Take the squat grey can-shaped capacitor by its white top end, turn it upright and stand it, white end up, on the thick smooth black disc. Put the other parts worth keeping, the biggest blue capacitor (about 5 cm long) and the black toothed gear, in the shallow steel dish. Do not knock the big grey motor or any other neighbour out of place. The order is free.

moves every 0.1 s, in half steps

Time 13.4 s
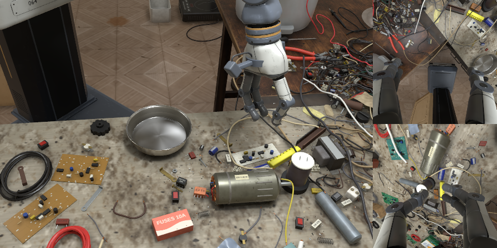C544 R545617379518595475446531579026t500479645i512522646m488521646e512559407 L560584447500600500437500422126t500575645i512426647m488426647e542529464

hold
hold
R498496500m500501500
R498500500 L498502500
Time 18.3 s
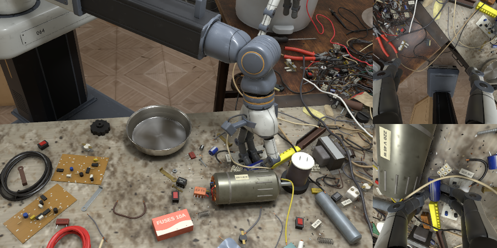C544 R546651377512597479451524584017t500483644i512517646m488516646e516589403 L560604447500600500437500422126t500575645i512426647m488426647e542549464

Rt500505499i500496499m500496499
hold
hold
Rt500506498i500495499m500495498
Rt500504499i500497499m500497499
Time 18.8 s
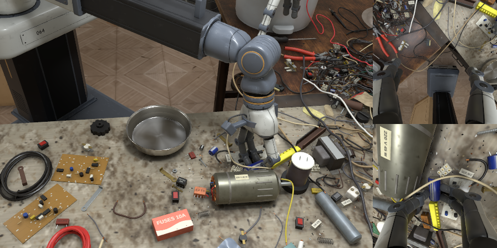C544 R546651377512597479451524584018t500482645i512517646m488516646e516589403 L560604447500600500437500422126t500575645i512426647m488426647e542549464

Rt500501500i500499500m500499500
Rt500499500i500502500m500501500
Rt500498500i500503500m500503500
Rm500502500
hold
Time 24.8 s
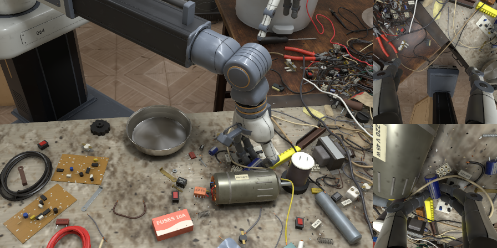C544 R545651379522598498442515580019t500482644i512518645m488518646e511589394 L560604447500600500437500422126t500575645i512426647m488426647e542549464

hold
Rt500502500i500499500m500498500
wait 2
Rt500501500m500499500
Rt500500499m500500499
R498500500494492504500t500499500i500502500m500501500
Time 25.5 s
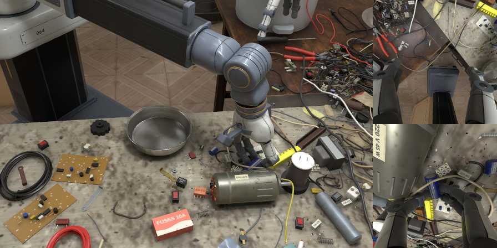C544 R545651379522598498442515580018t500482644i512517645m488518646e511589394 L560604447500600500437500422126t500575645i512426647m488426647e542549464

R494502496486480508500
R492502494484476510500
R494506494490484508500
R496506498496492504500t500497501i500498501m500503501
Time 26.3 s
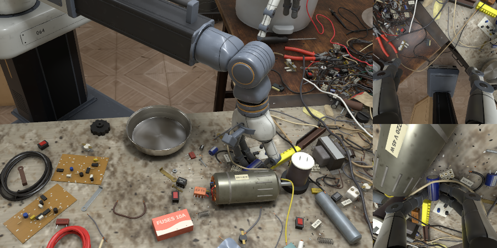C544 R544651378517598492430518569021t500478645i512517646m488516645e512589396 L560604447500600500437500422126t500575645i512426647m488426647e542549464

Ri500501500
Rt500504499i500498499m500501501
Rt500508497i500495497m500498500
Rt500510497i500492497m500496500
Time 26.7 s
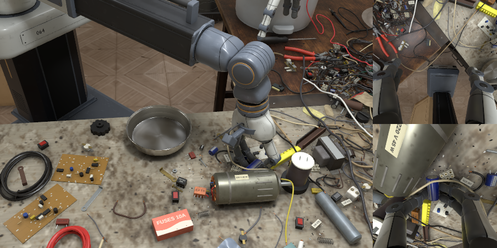C544 R544651378517598493430517569019t500479645i512516646m488515645e512589396 L560604447500600500437500422126t500575645i512426647m488426647e542549464

Rm500496499
hold
Rt500509497m500496499
hold
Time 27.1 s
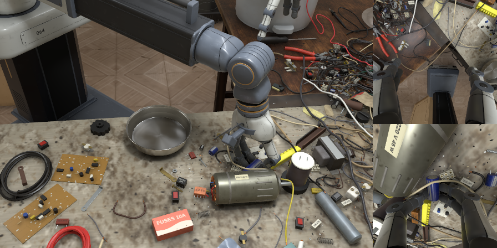C544 R544651378517598492430518569018t500480644i512515646m488515645e512589396 L560604447500600500437500422126t500575645i512426647m488426647e542549464

hold
R498498500
R498494500
R500492502
R504490506t500507498i500494498m500496499
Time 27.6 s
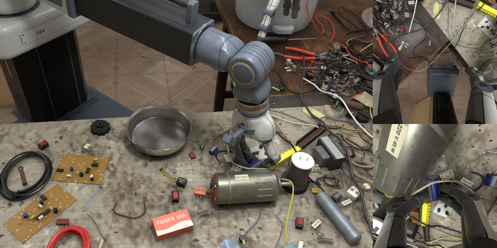C544 R544651378517598492430517569018t500480644i512516646m488515645e512589396 L560604447500600500437500422126t500575645i512426647m488426647e542549464

R506490512t500505499i500495498m500497499
R508490514
hold
Rt500506498
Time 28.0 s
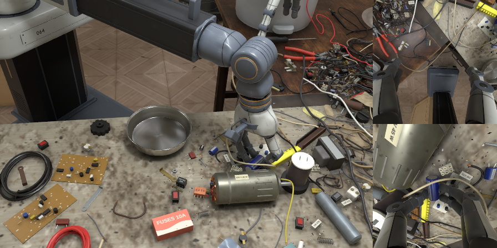C544 R546650380517598492430518569018t500480645i512516646m488515645e514588398 L560604447500600500437500422126t500575645i512426647m488426647e542549464

hold
hold
hold
R504492510
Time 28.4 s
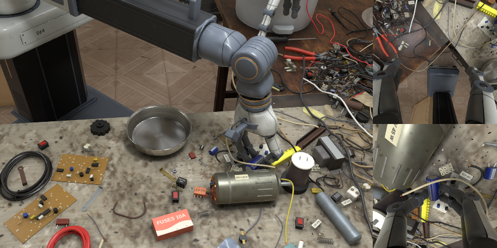C544 R546650380517598492430518569018t500480645i512516646m488515645e514588398 L560604447500600500437500422126t500575645i512426647m488426647e542549464

R508486516
R510480520
R506476520
R502466520
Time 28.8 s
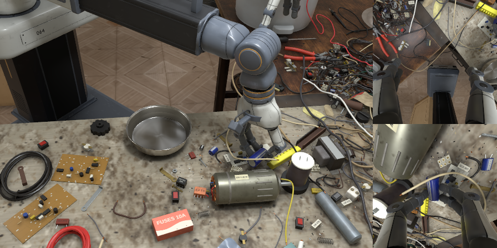C544 R547647383517598492430518569018t500480645i512516646m488515645e515585401 L560604447500600500437500422126t500575645i512426647m488426647e542549464

R494458518
R480452516500504500500
R462452515502508502500
R436464515504516502500
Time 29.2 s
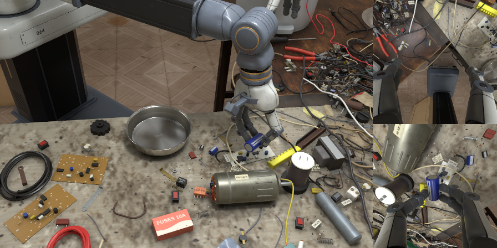C544 R544638387517598492432517571018t500480645i512516646m488515645e511578404 L560604447500600500437500422126t500575645i512426647m488426647e542549464

R412478516506524504500
R392488518506530504500
R386488520506532504500
R384488518506532504500i500495499m500496499
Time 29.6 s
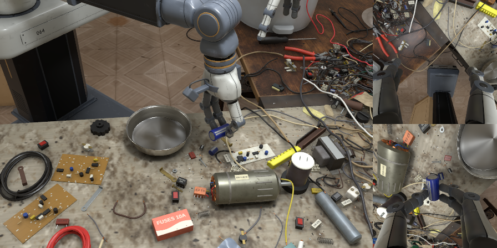C544 R524635390513599493447513584018t500480645i512516646m488515645e494575408 L560604447500600500437500422126t500575645i512426647m488426647e542549464

R386490518508532504500t500507498i500494499m500495498
R394496518508534504500t500508497m500494498
R406504516508534506500t500509497i500492498m500493498
R430514511506526504500
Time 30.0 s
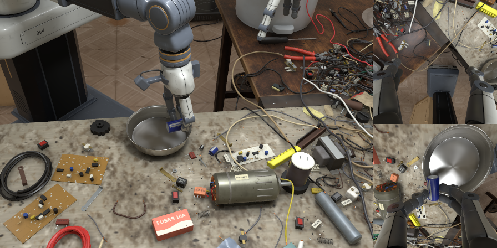C544 R502635393509599496467507594018t500480645i512516647m488515645e476575411 L560604447500600500437500422126t500575645i512426647m488426647e542549464

R456522507504516504500t500506498i500494498m500496498
R478520506i500495498
R492514502
R498506500500502500500m500496499
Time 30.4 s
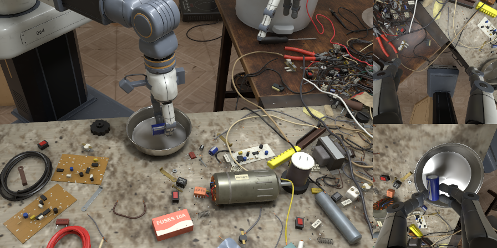C544 R496639394507600497474505596018t500480645i512516647m488515645e472578412 L560604447500600500437500422126t500575645i512426647m488426647e542549464

hold
hold
R496514502
R492528502
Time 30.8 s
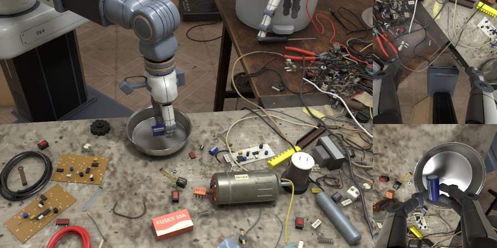C544 R496640394507600497475505597018t500480645i512516647m488515645e472579412 L560604447500600500437500422126t500575645i512426647m488426647e542549464

R492534502
R496526502
R498518500
R498512500t500505499i500496499
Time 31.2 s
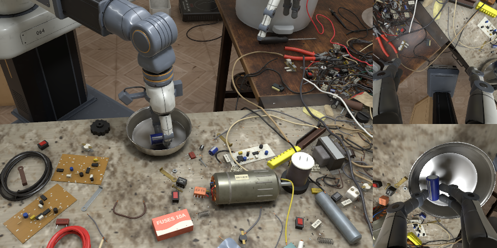C544 R495647394507600497475505597018t500480645i512516647m488515645e471584412 L560604447500600500437500422126t500575645i512426647m488426647e542549464

Rt500502500i500499500m500499500
Rt500499500i500501500m500501500
Rt500498500i500502500m500503500
Rt500497500i500504500m500504500
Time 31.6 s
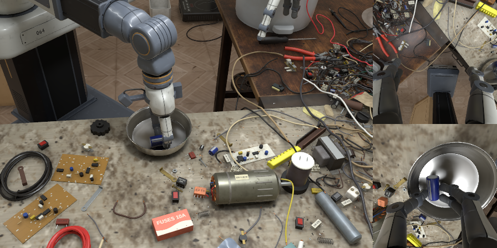C544 R495647394507600497475505597021t500479645i512517647m488516645e471585412 L560604447500600500437500422126t500575645i512426647m488426647e542549464

Rt500496500i500505500m500505500
R500498502
Rt500499500i500505500m500504501
Rm500503501
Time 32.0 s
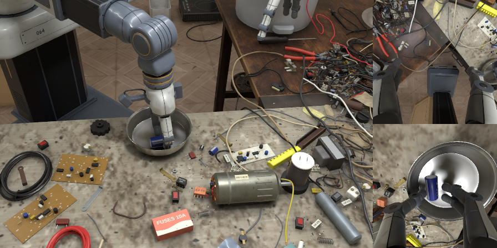C544 R495648394507600497475505597029t500475645i512522647m488521645e471585412 L560604447500600500437500422126t500575645i512426647m488426647e542549464

Rm500503501
hold
Rt500499500
hold
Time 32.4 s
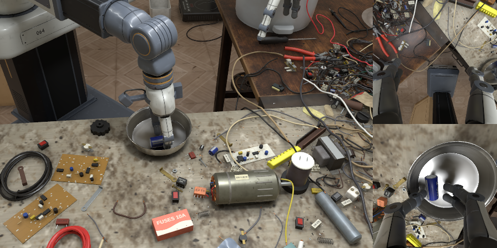C544 R495648394507600497475505597032t500475645i512524647m488523646e471585412 L560604447500600500437500422126t500575645i512426647m488426647e542549464

hold
Rm500501500
R498486500500502500500
R496464500500504500500
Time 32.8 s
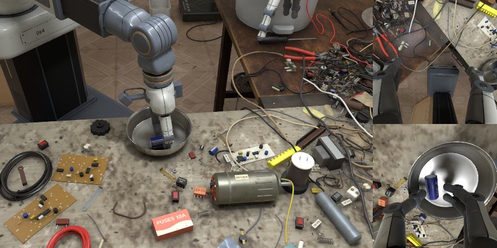C544 R495646394507600497476505597033t500474645i512524647m488524646e471584412 L560604447500600500437500422126t500575645i512426647m488426647e542549464

R484446504502508502500t500499500i500501499m500502500
R466438511502514506500
R442450521502518510500t500496500i500504499m500504500
R419470528504522512500i500504500
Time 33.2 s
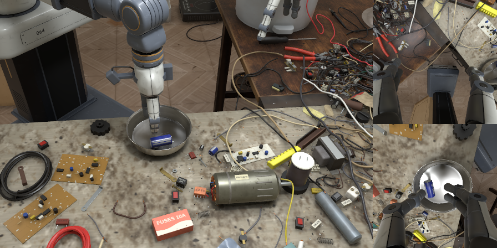C544 R487636396502600497485503599037t500472645i512526646m488527646e467576414 L560604447500600500437500422126t500575645i512426647m488426647e542549464

R405490534504524512500t500495500i500506500m500505500
R397498536504524512500
R403504536504522512500t500495500i500505500m500505500
R413506530504522512500m500504500
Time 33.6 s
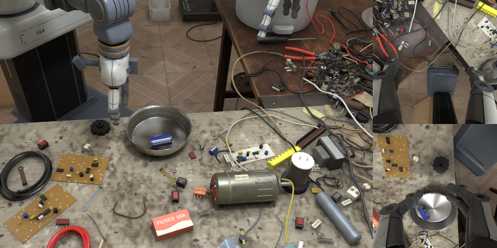C544 R467636403494600500502500600047t500467645i512532646m488531646e453576420 L560604447500600500437500422126t500575645i512426647m488426647e542549464

R429512525502520512500t500497500i500503500m500504500
R448516517502514508500t500498500
R470518509502508506500
R486514504502506504500
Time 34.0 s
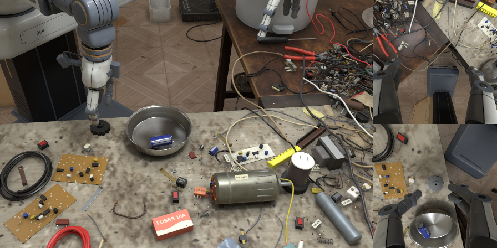C544 R457639406489599502511499599052t500465645i512534646m488534646e446578423 L560604447500600500437500422126t500575645i512426647m488426647e542549464

R496510502
hold
hold
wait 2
R498512502500498502500
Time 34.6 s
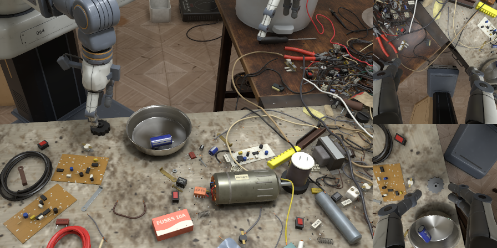C544 R457641406488599502512499599052t500465645i512534646m488534646e446580422 L560604447500600500437500422126t500575645i512426647m488426647e542549464

R494526502
R494532502500498502500
R496530502500498502500
R498526502
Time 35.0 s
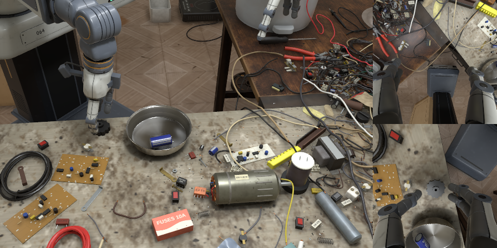C544 R456647406487599502511499599052t500465645i512534646m488534646e446584423 L560604447500600500437500422126t500575645i512426647m488426647e542549464

R498524502498500500500
R498516502
R498510502
hold
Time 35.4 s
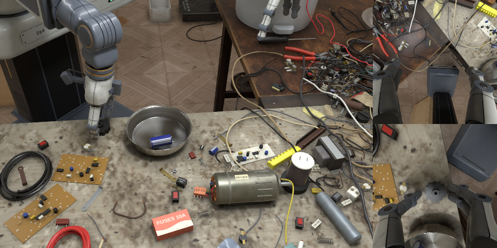C544 R456651406487599502511500599052t500465645i512534646m488534646e446588423 L560604447500600500437500422126t500575645i512426647m488426647e542549464

hold
Rt500504500i500496500m500496500
Rt500505500m500495500
Ri500496500
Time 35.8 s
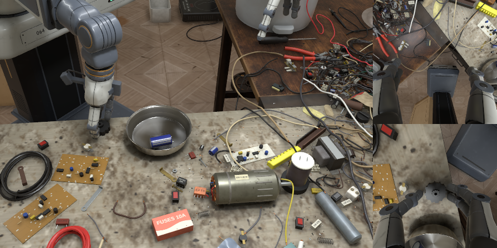C544 R456651406487599502511500599046t500468645i512531646m488531646e446588423 L560604447500600500437500422126t500575645i512426647m488426647e542549464

Rt500505500i500496500m500495500
Rt500505500i500496500m500496500
Rt500505500i500496500m500495500
Rt500499500i500496500m500501500
Rt500503499i500499500m500498500
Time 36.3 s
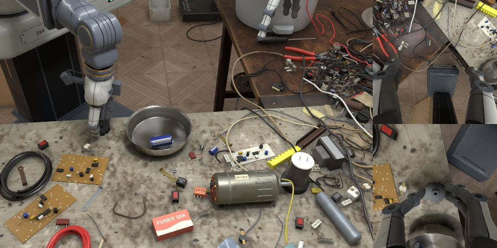C544 R456651406487599502511500599040t500471646i512527646m488529647e446588423 L560604447500600500437500422126t500575645i512426647m488426647e542549464

Rt500508498i500496499m500494499
Rt500514496i500493498m500490498
Rt500514496i500491498m500489498
Rt500514496i500491498m500489497
Ri500491498m500488497
Rt500511497i500493498m500490497
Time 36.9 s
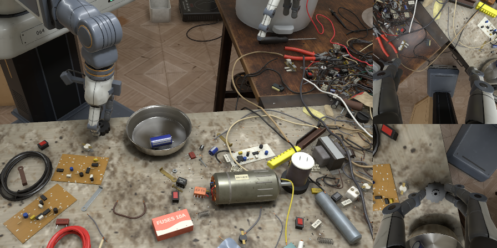C544 R456651406487599502511500599037t500473645i512526646m488529647e446588423 L560604447500600500437500422126t500575645i512426647m488426647e542549464

Rt500506499i500496500m500493499
Rt500504499i500498500m500494499
Rt500502500i500499500m500497500
Rt500501500i500499500m500499500
Rt500499500i500501500m500501500
Ri500502500m500502500
hold
hold
Rt500499500
Rm500499500
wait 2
Rt500499499i500502499m500500499
Rt500499500
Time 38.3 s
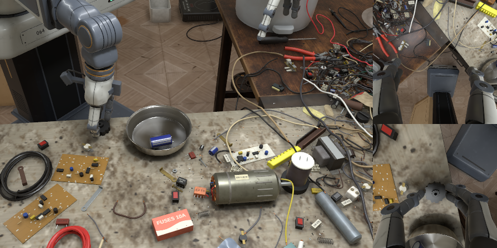C544 R456651406487599502511500599042t500470645i512529646m488530647e446588423 L560604447500600500437500422126t500575645i512426647m488426647e542549464

R500500502i500501500
R500502502
R500502502500500502500t500504500i500497501m500496500
hold
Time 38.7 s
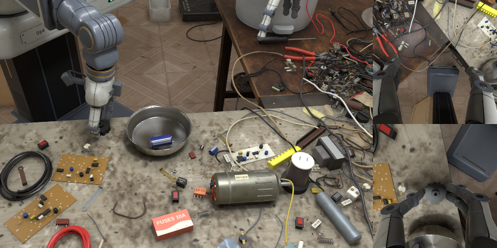C544 R456652406486599502511500599042t500470645i512529646m488530646e446588423 L560604447500600500437500422126t500575645i512426647m488426647e542549464

Rt500501500i500496500
Rt500502500i500499500m500499500
Rt500508498i500495499m500495499
Rt500513497i500492498m500492498
Rt500514496i500491498m500491498
Ri500490498m500489498
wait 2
R502478498
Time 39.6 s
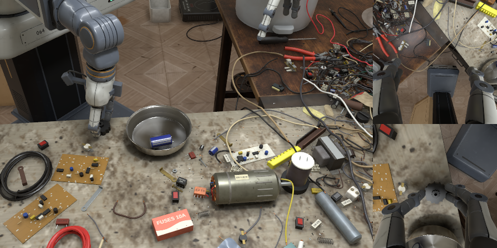C544 R456651406486599502511500599039t500472645i512527646m488529646e447588423 L560604447500600500437500422126t500575645i512426647m488426647e542549464

R510456496500502500500
R528434491500508498500
R546428487500512500500
R572440484500518500500
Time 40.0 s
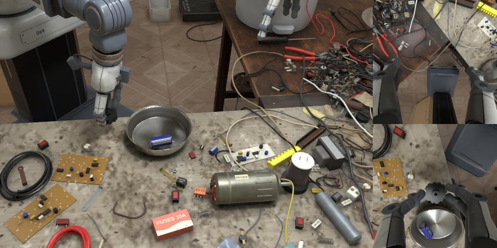C544 R463639404486599503516500599039t500472645i512527646m488529647e451580421 L560604447500600500437500422126t500575645i512426647m488426647e542549464

R590460482500522500500
R594482482500526500500
R584496484500526500500
R560512489500518500500
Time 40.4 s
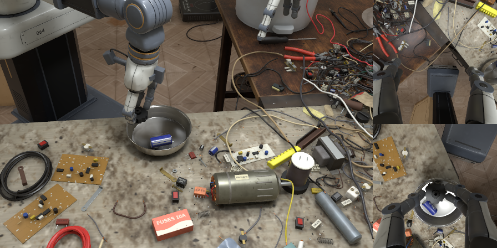C544 R482636401486599505533500594039t500472645i512527646m488529647e468576414 L560604447500600500437500422126t500575645i512426647m488426647e542549464

R538520495500508498500
R516518498500504498500
R504512500
R498506500
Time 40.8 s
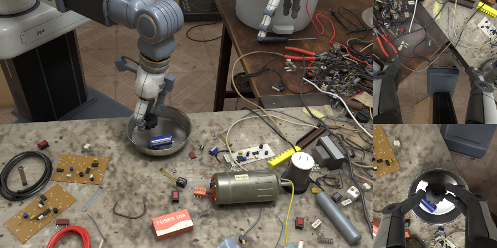C544 R485640400487599506536500593039t500472645i512527646m488529647e473579413 L560604447500600500437500422126t500575645i512426647m488426647e542549464

hold
hold
hold
R500512502
R500528502
